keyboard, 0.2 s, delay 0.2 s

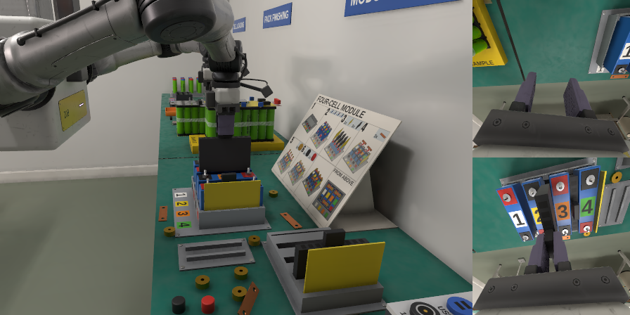R -23 199 818, 0 100 0, 20 0 -98, 11. L -70 174 1105, 0 100 0, -6 0 -100, 46. Base. Camera 1164, 1 32 95, 100 -2 0

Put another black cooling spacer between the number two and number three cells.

R> d1 f8 w1 x5
